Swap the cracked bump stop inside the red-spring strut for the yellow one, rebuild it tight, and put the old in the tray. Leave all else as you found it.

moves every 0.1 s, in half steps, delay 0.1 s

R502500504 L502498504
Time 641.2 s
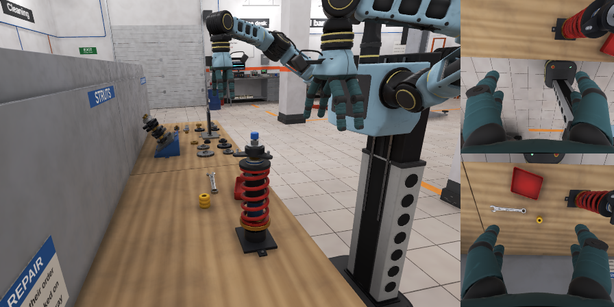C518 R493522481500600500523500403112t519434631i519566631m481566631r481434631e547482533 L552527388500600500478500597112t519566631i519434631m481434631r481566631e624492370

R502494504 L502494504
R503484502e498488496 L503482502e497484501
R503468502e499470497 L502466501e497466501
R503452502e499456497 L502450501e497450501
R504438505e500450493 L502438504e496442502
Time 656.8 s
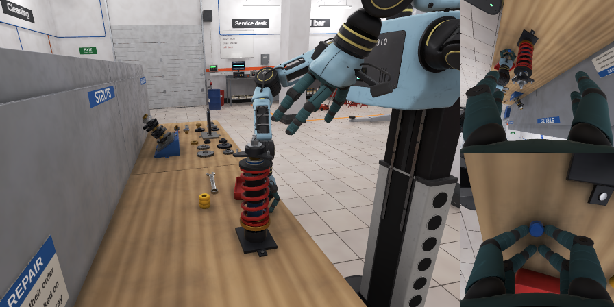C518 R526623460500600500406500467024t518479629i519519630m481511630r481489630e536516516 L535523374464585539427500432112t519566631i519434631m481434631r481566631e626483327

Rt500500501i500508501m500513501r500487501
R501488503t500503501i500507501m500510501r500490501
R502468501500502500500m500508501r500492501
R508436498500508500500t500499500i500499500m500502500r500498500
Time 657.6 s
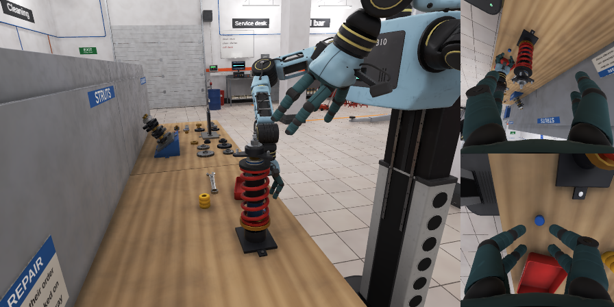C518 R529605459499600500402499480034t518475631i519525631m481526631r481474631e534507521 L535523375464585539427500432112t519566631i519434631m481434631r481566631e626483327

R543376486501544498500
R543376486501544498500e498440518
R544376489501546498500
R544376489501546498500
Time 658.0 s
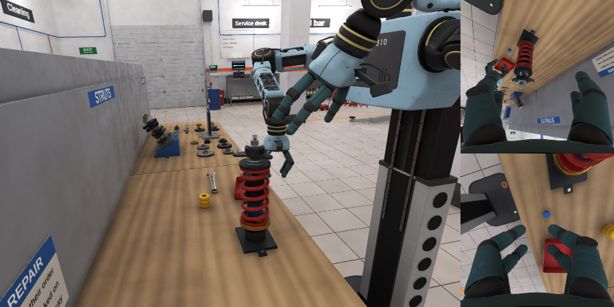C518 R536583456499600500400499507033t518475631i519525631m481525631r481475631e534497526 L535523375464585539427500432112t519566631i519434631m481434631r481566631e626483327

R543376486501546498500
R542376485500546500500e503444499
R539376483501548498500e503442492
R533374477501552498500e504440483
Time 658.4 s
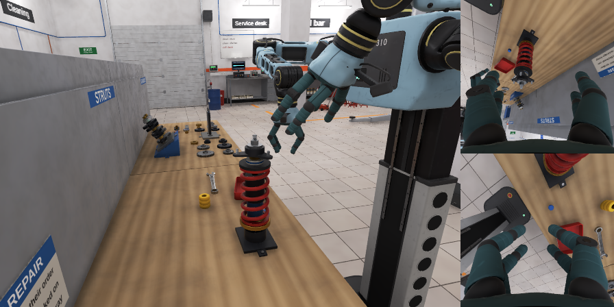C518 R544561453499600499406499535033t518475631i519524631m481525631r481475631e534487527 L535523375464585539427500432112t519566631i519434631m481434631r481566631e626483327

R528374470501556498500e505440479
R513380460501564498500e505442467
R493388449501570498500
R466412436501570498500
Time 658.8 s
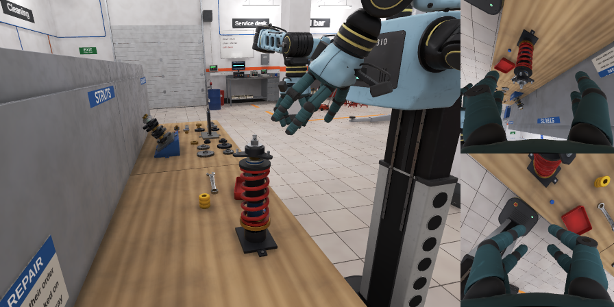C518 R547539448499600500425500566033t518475631i519524631m481525631r481475631e535476524 L535523375464585539427500432112t519566631i519434631m481434631r481566631e626483327

R437448425500566500500
R416482421498560499500
R403508422497554501500
R403524429499548502500
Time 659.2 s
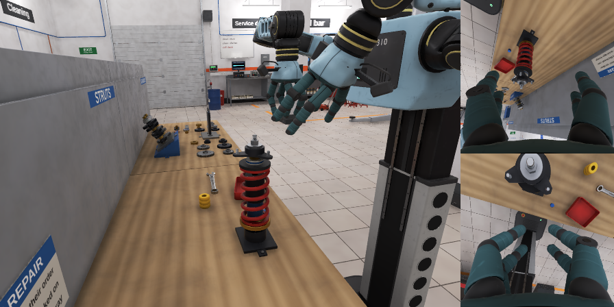C518 R536531434501600501456500590033t518475631i519524631m481525631r481475631e535471512 L535523374464585539427500432112t519566631i519434631m481434631r481566631e626483327

R410534436499542502500e500524422
R432544451499532502500e503522436
R458554469498520503500e501524460
R480558486
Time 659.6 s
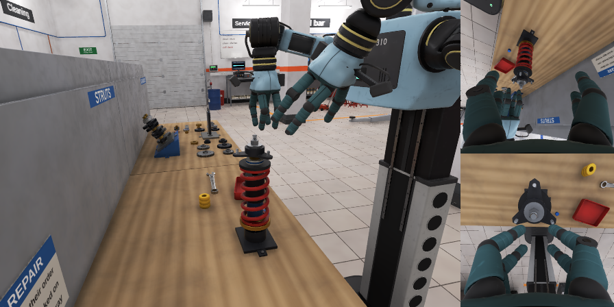C518 R521537423501600501479499598033t518475631i519524631m481525631r481475631e535475499 L535523374464585539427500432112t519566631i519434631m481434631r481566631e626483327

R494552498
R499536502t500504500i500495500m500495500r500505500
R501520503
Rt500504500i500495500m500495500r500505500
